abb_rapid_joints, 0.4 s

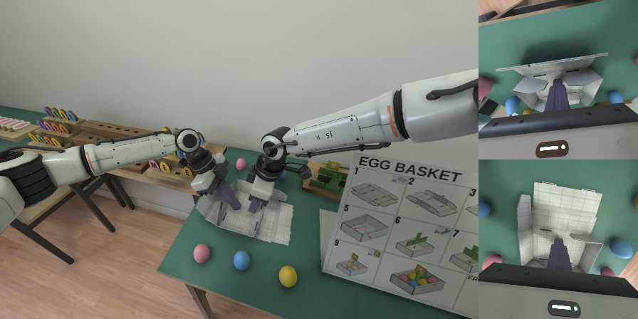R joints 111 -3 -136 78 -47 44 153, 489 37 26, 3 17 -98, -99 13 -1, 0. L joints 73 40 -85 85 104 -64 -58, 494 91 19, -6 -51 -86, 99 -12 0, 0. Torso joints 326. Base. Camera 150 16 505, 75 14 -64, 19 -98 0
T_ROB_R: MoveAbsJ [111.0,-2.6,-135.9,78.4,-47.3,44.1,152.9], vmax, fine, tool0;
T_ROB_R: g_MoveTo 0.0;
T_ROB_L: MoveAbsJ [73.3,39.7,-85.5,85.5,104.0,-64.4,-58.5], vmax, fine, tool0;
T_ROB_L: g_MoveTo 0.0;
Set_torso [326.4];
Set_base [0.0,0.0,0.0];

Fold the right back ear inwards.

T_ROB_R: MoveAbsJ [108.7,4.2,-130.6,67.2,-47.7,56.5,141.7], vmax, fine, tool0;
T_ROB_L: MoveAbsJ [72.0,38.6,-86.5,83.9,102.8,-63.4,-59.0], vmax, fine, tool0;
Set_torso [325.4];
